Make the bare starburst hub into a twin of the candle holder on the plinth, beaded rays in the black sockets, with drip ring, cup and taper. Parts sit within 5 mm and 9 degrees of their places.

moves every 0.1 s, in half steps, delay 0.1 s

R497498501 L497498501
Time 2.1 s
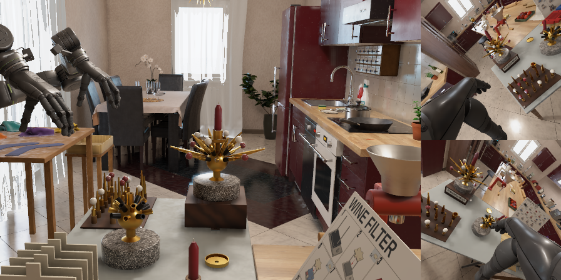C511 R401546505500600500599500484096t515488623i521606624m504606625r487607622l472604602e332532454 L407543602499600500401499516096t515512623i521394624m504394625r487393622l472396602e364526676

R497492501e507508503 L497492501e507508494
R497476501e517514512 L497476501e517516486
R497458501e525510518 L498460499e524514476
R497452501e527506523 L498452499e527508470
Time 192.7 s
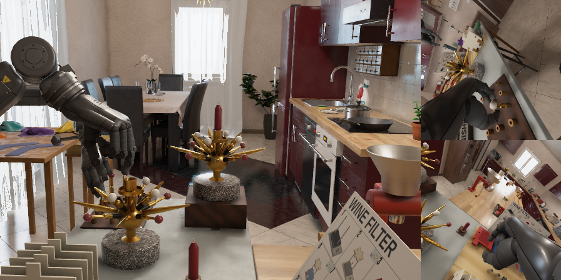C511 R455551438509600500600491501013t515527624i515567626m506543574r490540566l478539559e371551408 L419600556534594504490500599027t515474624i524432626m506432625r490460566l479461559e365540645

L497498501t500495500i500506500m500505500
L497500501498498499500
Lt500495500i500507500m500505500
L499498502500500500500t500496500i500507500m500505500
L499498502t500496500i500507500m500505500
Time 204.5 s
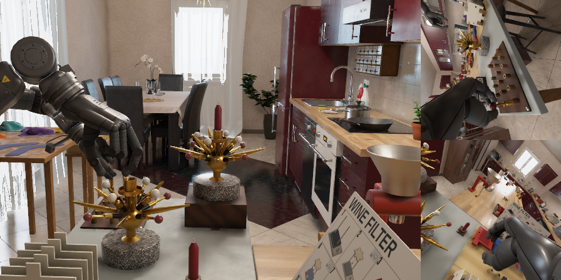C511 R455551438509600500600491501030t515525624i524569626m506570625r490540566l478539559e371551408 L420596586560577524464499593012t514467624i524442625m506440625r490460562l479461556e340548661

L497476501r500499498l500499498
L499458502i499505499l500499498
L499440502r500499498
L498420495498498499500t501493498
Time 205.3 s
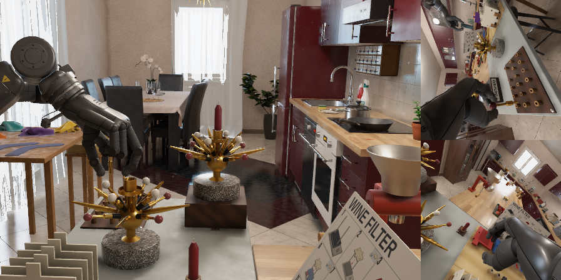C511 R455551438509600500600491501030t515525624i524569626m506570625r490540566l478539559e371551408 L419572582561576522460505592012t515467624i524442626m506440625r490458558l478459553e342539661

L496430437471482482500m500503499r500499499
L497452429470484480500t501492498l500500499
L500468423470486478500
L499486420470488478500
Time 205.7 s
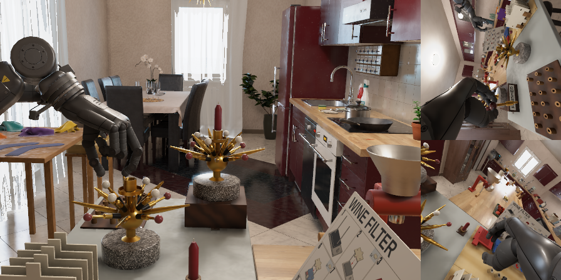C511 R455551438509600500600491501030t515525624i524569626m506570625r490540566l478539559e371551408 L419559568568572515452527583011t515467624i524442626m506440625r490457557l478458552e350540656

L500502423469490477500e551572446
L502514427469492475500
L501522430470492473500
L503526435470494473500
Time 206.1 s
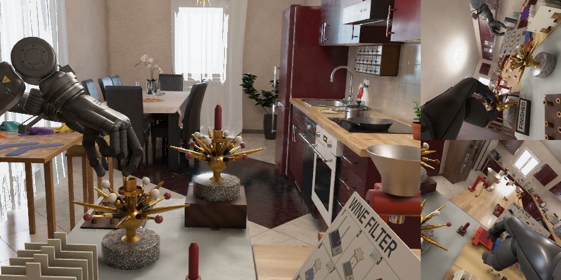C511 R455551438509600500600491501030t515525624i524569626m506570625r490540566l478539559e371551408 L420560551578563506453551572011t515467624i524442626m506440625r490457557l478459552e361554645

L503532440468496473500
L503534444471496472500
L502536446471496472500e473596438
L505536450472496470500e468586440
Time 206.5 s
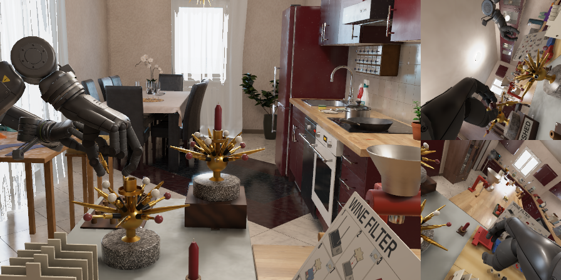C511 R455551438509600500600491501030t515525624i524569626m506570625r490540566l478539559e371551408 L422566539588548497462573557011t515467624i524442626m506440625r490457557l478459552e360575633

L506538452472498470500e465578441
L507542450472498470500e465570436
L508546449472498470500e471560432
L511548446475500473500e484546429
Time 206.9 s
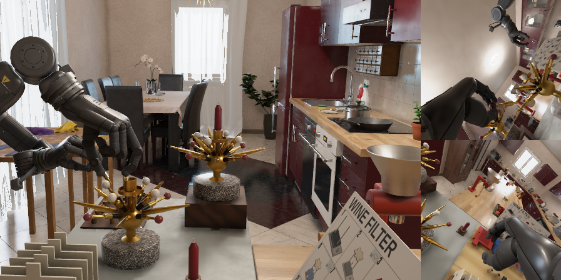C511 R455551438509600500600491501030t515525624i524569626m506570625r490540566l478539559e371551408 L423574528595529491477589540011t515467624i524442626m506440625r490457557l478459552e354591621

L514550445481500478500e497532429
L519542449487500485500e508516433
L521530459493500490500
L516516474
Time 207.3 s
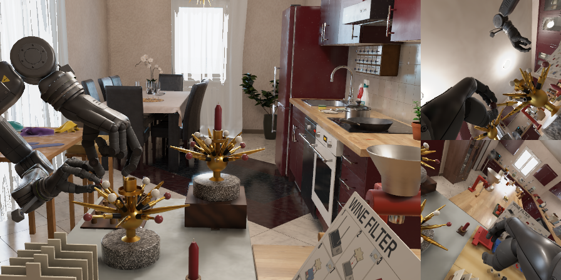C511 R455551438509600500600491501030t515525624i524569626m506570625r490540566l478539559e371551408 L427583517598514489489595529011t515467624i524442626m506440625r490457557l478459552e352598607

L507506490
hold
hold
hold
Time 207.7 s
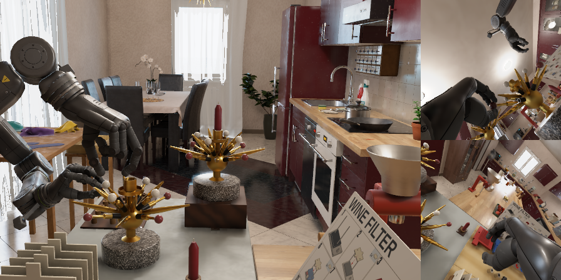C511 R455551438509600500600491501030t515525624i524569626m506570625r490540566l478539559e371551408 L428585514598513489490595529011t515467624i524442626m506440625r490457557l478459552e353599603

L502498501495500498500
L503498499492500494500
L503500497492500494500
L506502496497500497500
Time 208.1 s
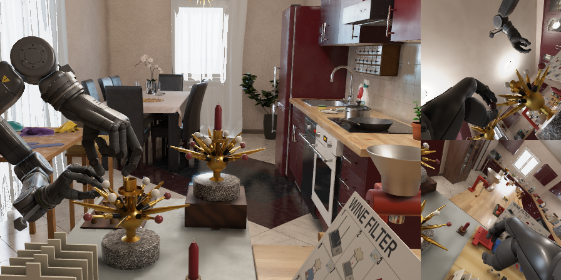C511 R455551438509600500600491501030t515525624i524569626m506570625r490540566l478539559e371551408 L429584514599511488493596525011t515467624i524442626m506440625r490457557l478459552e353599602

L507502494
L508502493
L509502489
L513504486
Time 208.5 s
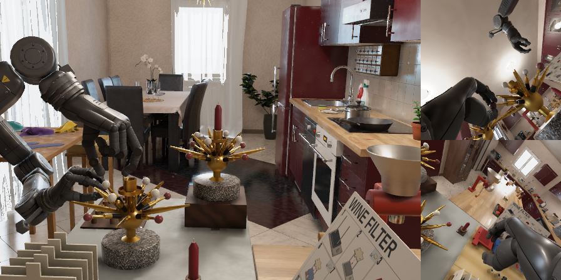C511 R455551438509600500600491501030t515525624i524569626m506570625r490540566l478539559e371551408 L431585512599510488494597525011t515467624i524442626m506440625r490457557l478459552e354598600

L513502486
L511502490
hold
L502500501t502493498i499506498r500500499
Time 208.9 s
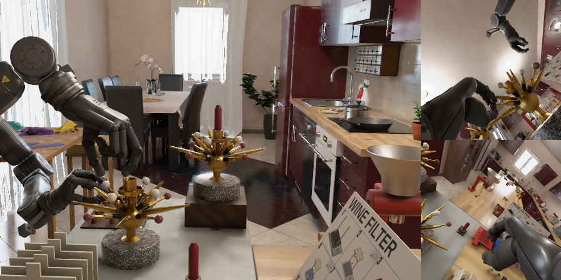C511 R455551438509600500600491501030t515525624i524569626m506570625r490540566l478539559e371551408 L433586509599510488494597525011t514467624i524442626m506440625r490457557l478459552e356598596

hold
hold
hold
Re494492495
Re478464481
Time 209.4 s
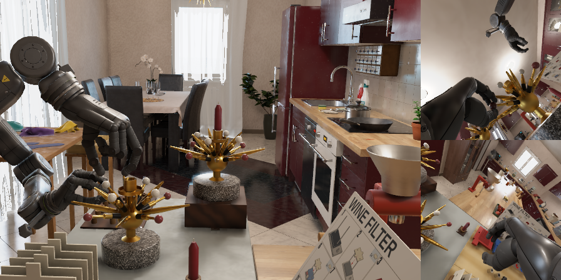C511 R455551438509600500600491501030t515525624i524569626m506570625r490540566l478539559e371551408 L433586509599510488494597525011t515467624i524442626m506440625r490458556l478459552e356598596

Re468446474
Re469440477
Re471440481
hold
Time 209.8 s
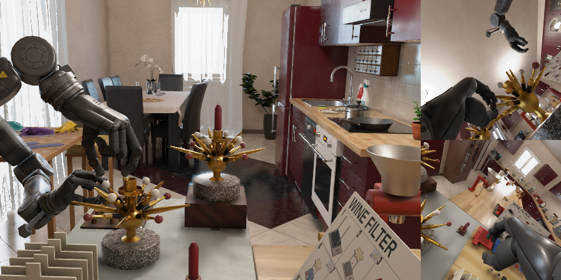C511 R455551438509600500600491501030t515525624i524569626m506570625r490540566l478539559e366542404 L433586509599510488494597525011t515467624i524442626m506440625r490458556l478459552e356598596

Re487476494 L499498502
hold
hold
hold
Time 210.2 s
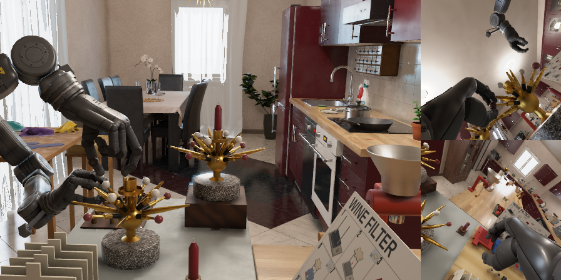C511 R455551438509600500600491501030t515525624i524569626m506570625r490540566l478539559e363536403 L433586509599510488494597525011t515467624i524442626m506440625r490458556l478459552e356598596

hold
R502488505 Lt502494499i499504499
R508480512e539548520 L499498502497500501500t501497499i500502499m500501499
R522488525e560560533 Lt500501500i500499500m500499500
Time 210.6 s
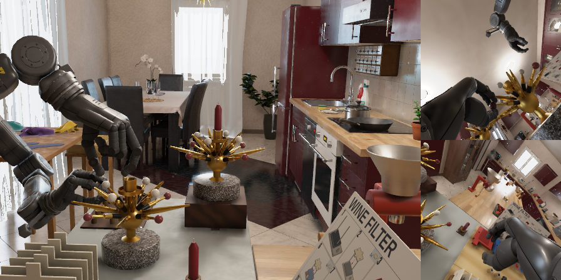C511 R455550438509600500600491501030t515525624i524569626m506570625r490540566l478539559e364537403 L433586509599510488494597525012t515468624i524442626m506441625r490458556l478459552e356598596

R533506539500498500500 L501498503500500500500
R546530549499490502500 Lt500502500i500498500m500498500
R554546555501482503500 L497498503t500502500i500498500m500497500
R562560557502472505500 L483496503t500504500i500495500m500495500r500500501
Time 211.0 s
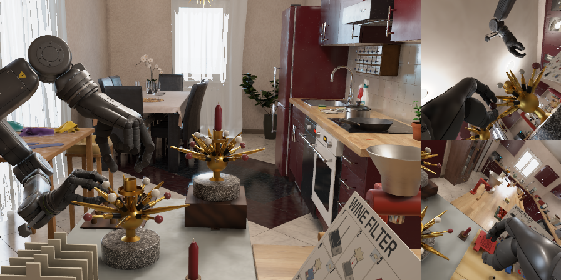C511 R461551445508600501600492504030t515525624i524569626m506570625r490540566l478539559e376548410 L433586509599510488493597525015t515469624i524441626m506439625r490458556l478459552e356598596

R566568554502464505500 L468494508t500504500i500493500r500501504l501502503
R567574550500460504500 L459490519l500501503
R564576542498460504500 L459486537499500502500i499497500m500498501r500503504l501501506
R563578531497462503500 L468478560499498506500t501500500r500502504
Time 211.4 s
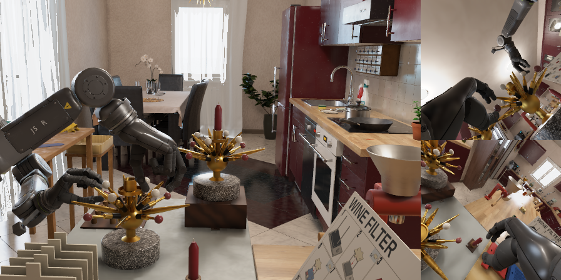C511 R474565455504600503596496526030t515525624i524569626m506570625r490540566l478539559e387556421 L428585511599510488493597525025t514474624i524434626m506434625r490459560l478460554e353599598

R562580517497462503500 L478470582498498510500l501501504e479498576
R554580498496464500500 L486464599496496518500t500499500r500500502e477492584
R541580481496470500500 L494462607495494526500r500500502e476484583
R524576476496480500500 L498460607494492532500e475478579
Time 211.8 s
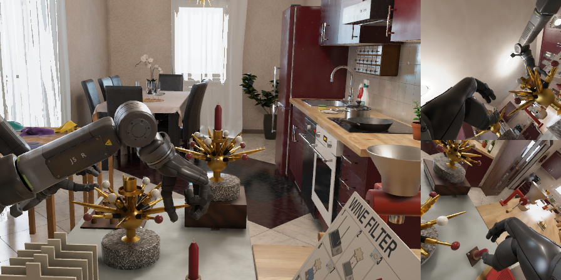C511 R487582459500600502586499551030t515525624i524569626m506570625r490540566l478539559e396560431 L424581526598518489485596523026t515474624i523433626m506433626r490461564l479461559e348599613

R508568482498490499500 L499460605494492537500r500499501e482470573
R500556489 L501462606494490537500r500499501e489462572
R497538497 L501462606494490537500e496450573
R497520501 L502464606495490540500e500440572
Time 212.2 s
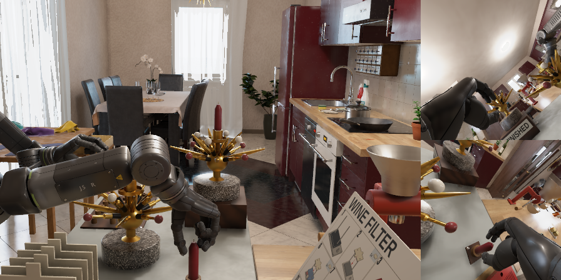C511 R490596455500600500581500559030t515525624i524569626m506570625r490540566l478539559e397563435 L424574547591541493461590518025t515473624i523433626m506433626r490460565l479461559e344593629

L502464606495490540500e500432572
L502466606495490540500e498424573
L501466604495490540500e492416571
L501466606495490540500e484412570
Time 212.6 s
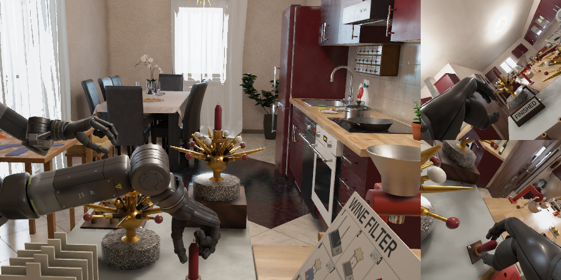C511 R490599455500600500581500559030t515525624i524569626m506570625r490540566l478539559e397564435 L424568569577563497437577512025t515473624i523433626m506433626r490460566l479461559e343580644

L501466606495490540500e478408564
L498468607495490540500
L497468608495490540500
L495472608495490540500
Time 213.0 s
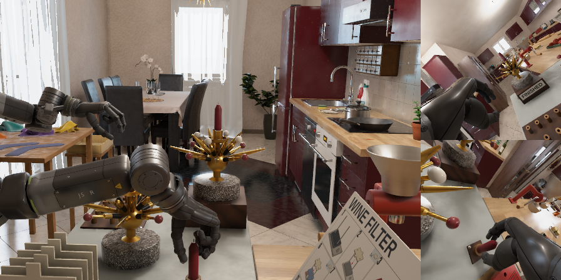C511 R490599455500600500581500559030t515525624i524569626m506570625r490540566l478539559e396564435 L424562590558582500419558505025t515473624i523433626m506433626r490460566l479461559e339562657

L494472607495490540500
L489472607497490540500
L486472608498492539500
L483474606498492534500
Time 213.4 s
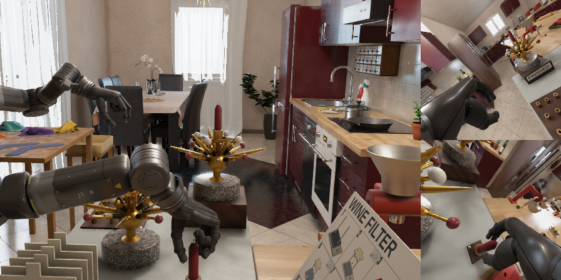C511 R490599455500600500581500559030t515525624i524569626m506570625r490540566l478539559e396564435 L422557612533594501406533497025t515473624i523433626m506433626r490460566l479461559e332549664

L479474609498492530500
L476478603498494523500
L476482592499496517500
L480488574
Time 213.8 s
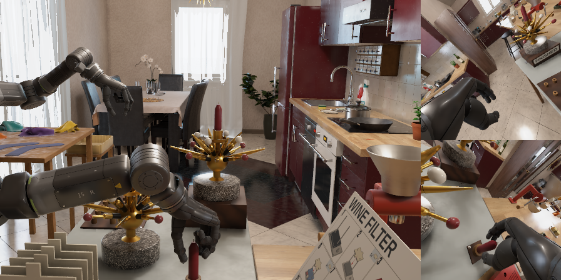C511 R490599455500600500581500559030t515525624i524569626m506570625r490540566l478539559e396564435 L418553633513599501401513492025t515473624i523433626m506433626r490460566l479461559e326543667

L486490560
L492494533
hold
L498498499
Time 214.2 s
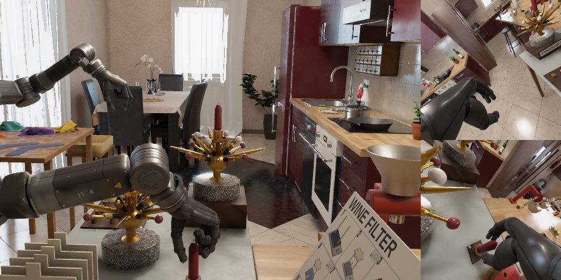C511 R490599455500600500581500559030t515525624i524569626m506570625r490540566l478539559e396564435 L415551646509600500401509492025t515473624i523433626m506433626r490460566l479461559e321541668

hold
hold
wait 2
R496496498 L496498498499500502500
hold
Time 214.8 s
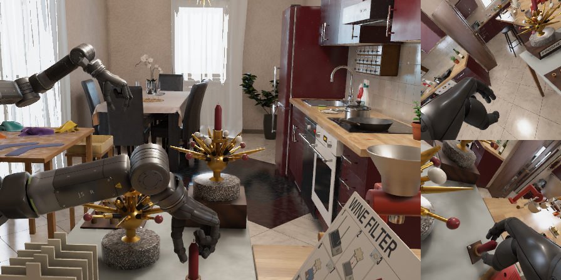C511 R490599455500600500581500559030t515525624i524569626m506570625r490540566l478539559e396564435 L415551646509600501401509492025t515473624i523433626m506433626r490460566l479461559e321541668

hold
hold
R498498499500498500500t500502500i500496500m500497500 L498498499
R497498497t500504500i500494500m500495500
Rt500504500i500493499m500495500
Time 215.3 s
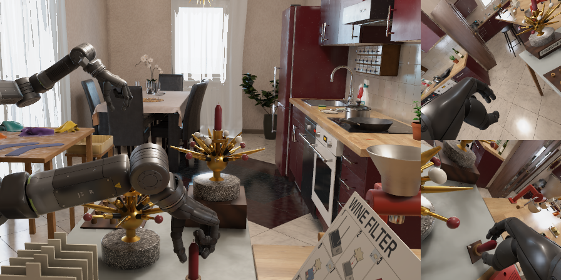C511 R490599455500600500581500559029t515525624i524568626m506569625r490540566l478539559e396564435 L415551645508600500401508492025t515473624i523433626m506433626r490460566l479461559e322541668

R498496499500502500500t500504500i500493499m500495500
Rt500503500i500494500m500495500
Rt500503500m500495500
Rt500499500i500501500m500495500
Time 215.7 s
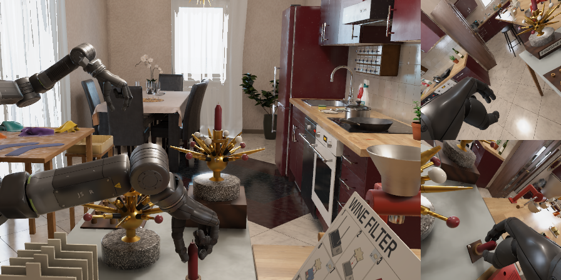C511 R490599455500600500581500559017t515529624i524560625m506562625r490540566l478539559e396564435 L415551645508600500401508492025t515473624i523433626m506433626r490460566l479461559e322541668

R498498499t500501500i500499500m500499500
Rt500505499i499496499m500499499
Rt501509498i499494499m500498499r500500497l501500497
Rt500507499i499496499m500498499
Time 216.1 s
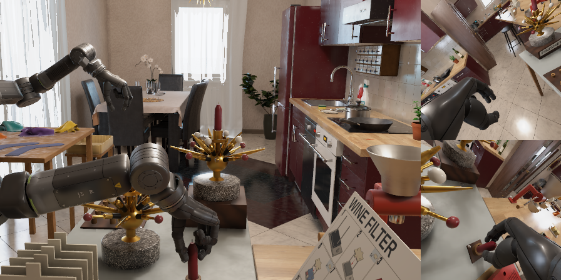C511 R490599454500600500581500559016t515529624i524559626m506560626r490540566l478539559e396563435 L415551645508600500401508492025t515473624i523433626m506433626r490460566l479461559e322541668

R498496499t501507498m500497498r500500497
R498484499i499496498r500500497l500500498
R497468501l500500498
R497448501r500500497l501501498
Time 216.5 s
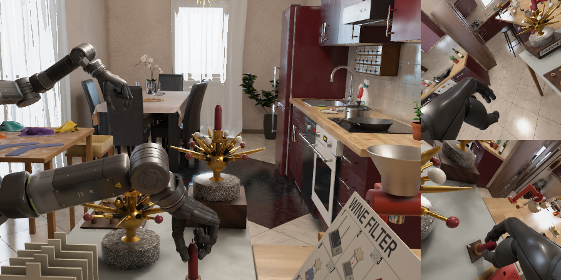C511 R490598454500600500581500559014t515530624i524558626m507560625r490540562l479539556e397563435 L415551645508600500401508492025t515473624i523433626m506433626r490460566l479461559e322541668

R495434502t501508498r500501497l501501498
R485418509l500501498
R474408519r500501498l500501498
R460406530r500501498
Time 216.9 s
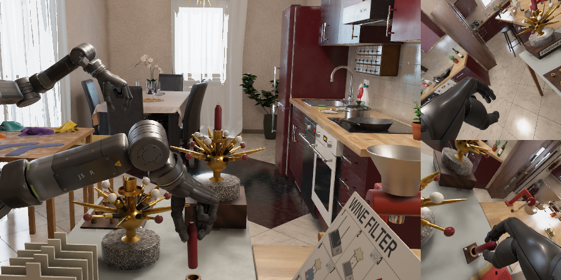C511 R489586455500600500581500559014t515530624i524558625m507560625r490540559l479540553e398559433 L415551645508600500401508492025t515473624i523433626m506433626r490460566l479461559e322541668

R450410539i499495499l500501499
R442418546t501509498m499496499r500501499l500501499
R438422551t501510498
R432428557r499501499
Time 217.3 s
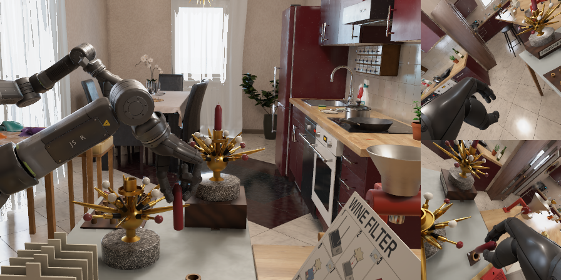C511 R480568462500600500581500559014t515530624i524558626m506560625r490541557l478542552e396556430 L415551645508600500401508492025t515473624i523433626m506433626r490460566l479461559e322541668

R431434561i499494498r499501499e498484490
R432442564
R431448565
R434456563
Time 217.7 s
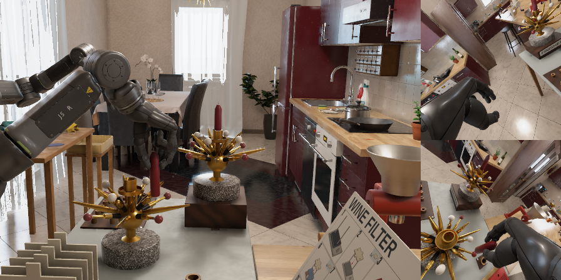C511 R467555474500600500581500558013t515531624i524558626m506560625r490542556l478542551e395553428 L415551645508600500401508492025t515473624i523433626m506433626r490460566l479461559e322541668

R441466557
R453480547
R463490538
R476504524
